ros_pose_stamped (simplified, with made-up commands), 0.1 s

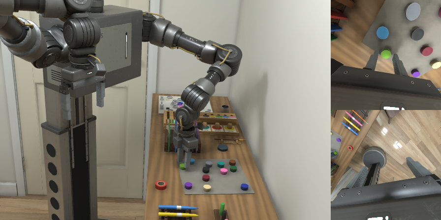R 361 -349 406, 0 0 -100, 0 -100 0, 110. L 391 137 33, 0 0 -100, 92 -40 0, 40. Base. Camera 1106 -1029 833, -53 75 -39, 80 59 5
right_pose: {position: {x: 0.3606, y: -0.3489, z: 0.4055}, orientation: {x: -1.000, y: 0.000, z: 0.000, w: 0.000}}
right_gripper: {position: 0.1100}
left_pose: {position: {x: 0.3913, y: 0.1373, z: 0.0331}, orientation: {x: 0.836, y: 0.548, z: -0.002, w: 0.001}}
left_gripper: {position: 0.0401}
base: {forward: 0.0000, left: 0.0000, turn_left: 0.000}

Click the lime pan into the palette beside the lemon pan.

right_pose: {position: {x: 0.3606, y: -0.3486, z: 0.4056}, orientation: {x: -1.000, y: 0.000, z: 0.000, w: 0.000}}
left_pose: {position: {x: 0.3917, y: 0.1374, z: 0.0247}, orientation: {x: 0.836, y: 0.548, z: -0.001, w: 0.002}}
